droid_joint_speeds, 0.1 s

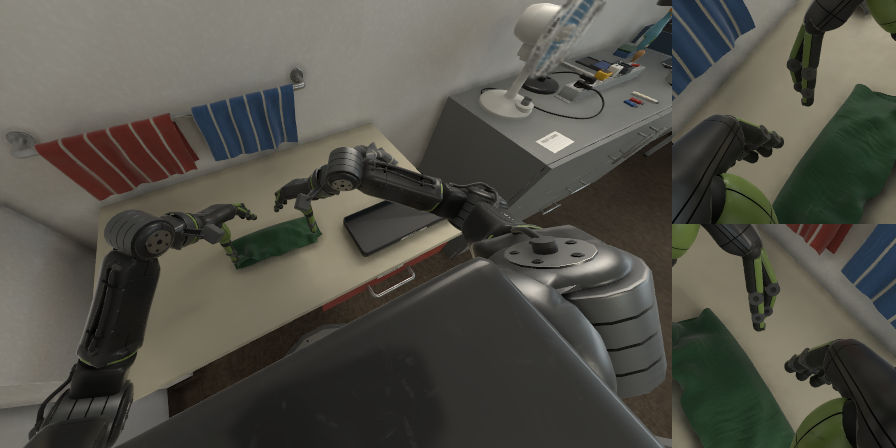R joints 38 41 -49 121 48 -70 34, 427 -78 863, -8 20 -98, 86 51 3, 96, tips 15 -12 123, 21 106 124, 4 107 125, -13 107 122, -28 104 102. L joints 27 24 -31 118 42 -84 17, 431 57 863, -9 -18 -98, -83 56 -3, 96, tips 15 12 123, 21 -106 124, 4 -106 125, -13 -107 122, -28 -104 102. Torso joints 392. Base. Head -26 57. Camera 85 -31 1347, 48 -23 -84, -44 -90 0

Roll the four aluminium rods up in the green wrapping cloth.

[-0.21, -0.10, 0.06, 0.17, -0.53, -0.15, 0.69, 0.00, 0.000, 0.000, 0.000, 0.000, 0.000, 0.000, 0.000, 0.000, 0.000, 0.000, 0.000, 0.000, 0.000, 0.000, 0.000, -0.18, -0.11, 0.04, 0.14, -0.41, -0.03, 0.52, 0.00, 0.000, 0.000, 0.000, 0.000, 0.000, 0.000, 0.000, 0.000, 0.000, 0.000, 0.000, 0.000, 0.000, 0.000, 0.000, 0.000, 0.000, 0.000, 0.00, 0.00, 0.00]
